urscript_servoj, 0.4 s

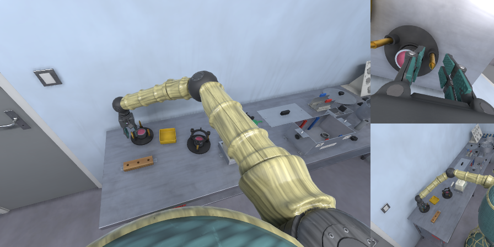R joints 89 8 62 67 -79 -64 58, 865 74 86, 0 0 -100, 4 100 0, 42. Torso joints 796. Base. Head -20 46. Camera 127 -27 846, 66 -23 -71, -34 -94 0
servoj([1.5575, 0.1454, 1.0852, 1.1614, -1.3834, -1.1216, 1.0206])
rq_move(159)
set_torso([0.796])
set_base([0.000, 0.000, 0.0000])
set_head([-0.3423, 0.7950])

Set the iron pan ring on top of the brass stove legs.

servoj([1.6231, 0.2161, 1.1237, 1.2515, -1.3803, -1.1768, 1.0343])
set_torso([0.800])
set_base([0.000, 0.000, -0.0004])
